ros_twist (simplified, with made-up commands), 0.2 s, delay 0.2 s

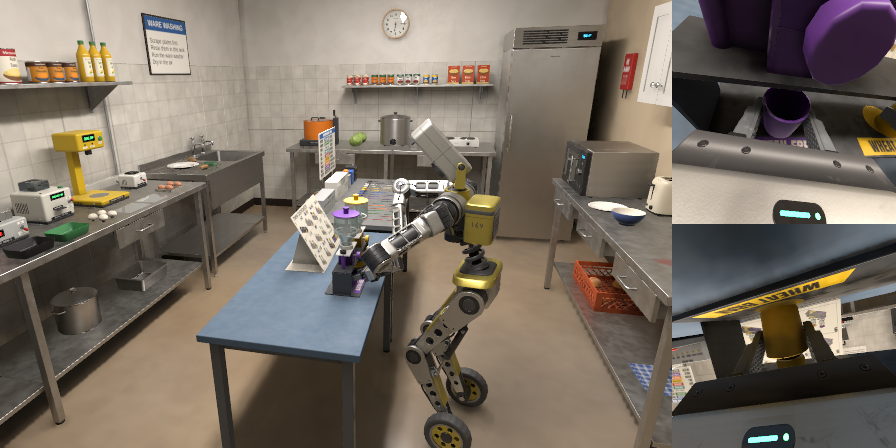R 466 24 50, 91 8 -41, -9 100 0, 53. L 410 226 49, 91 8 -41, 9 -100 1, 53. Base. Camera -380 1786 875, 46 -83 -32, -88 -48 -2

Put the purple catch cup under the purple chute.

right_twist: {linear: {x: 0.017, y: 0.003, z: -0.020}, angular: {x: 0.00, y: 0.00, z: 0.00}}
right_gripper: {position: 0.043}
left_twist: {linear: {x: 0.016, y: 0.002, z: -0.019}, angular: {x: 0.00, y: 0.00, z: 0.00}}
left_gripper: {position: 0.043}
cmd_vel: {linear: {x: 0.000, y: 0.000}, angular: {z: 0.00}}
